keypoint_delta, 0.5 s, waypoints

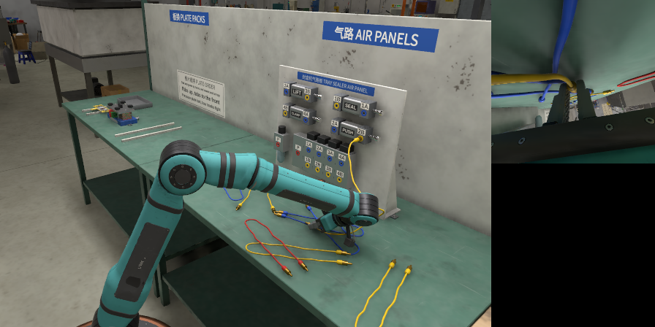R 235 730 1109, -52 63 58, -74 0 -67, 12. Base. Camera 1597, 0 41 91, 100 0 0

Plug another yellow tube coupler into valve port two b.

R503497496491500492510500508 B500500500
